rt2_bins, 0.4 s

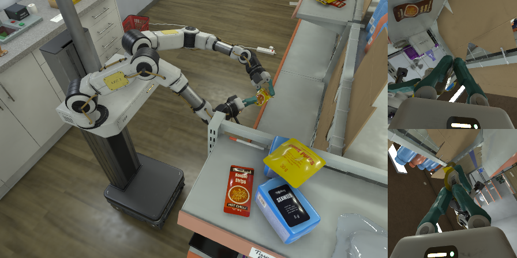R 609 159 204, 61 79 0, -30 23 -93, 1. L 661 227 197, 73 -58 -36, 61 33 72, 1. Camera 743 -625 961, -30 56 -77, 90 43 -4

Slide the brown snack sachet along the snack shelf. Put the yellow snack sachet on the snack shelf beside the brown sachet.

0 128 128 128 128 128 128 254 130 126 144 173 100 105 255
